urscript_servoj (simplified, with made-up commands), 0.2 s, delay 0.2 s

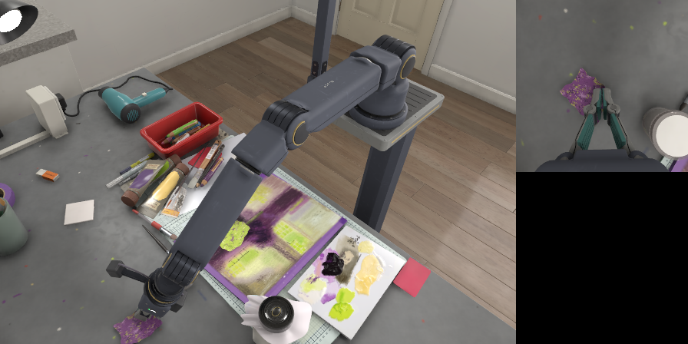R joints 0 85 5 41 138 -44 83, 754 -67 779, 28 -39 -88, -82 -58 0, 1. Camera 853 375 1571, -49 -51 -71, -73 69 0
servoj([-0.0045, 1.4848, 0.0888, 0.7116, 2.4137, -0.7750, 1.4416])
rq_move(251)

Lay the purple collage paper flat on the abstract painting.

servoj([-0.0006, 1.3977, 0.0927, 0.8070, 2.4075, -0.7766, 1.4521])
rq_move(255)
